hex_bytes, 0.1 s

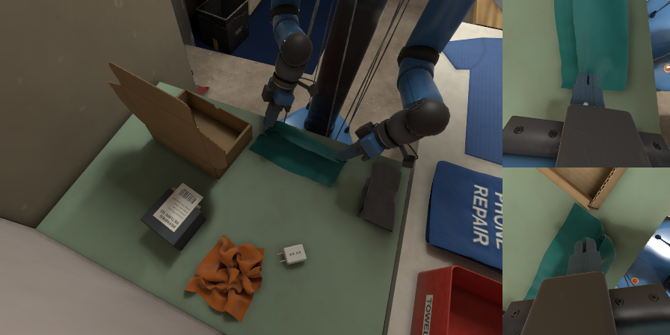R 40 611 485, -27 93 -23, -21 18 96, 2. L 244 607 360, -47 87 13, 66 25 71, 1. Base. Camera 702, -2 88 47, 100 2 0

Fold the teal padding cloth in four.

8287D78547C47D8802F067D17B78437C58057E3FFF800800800
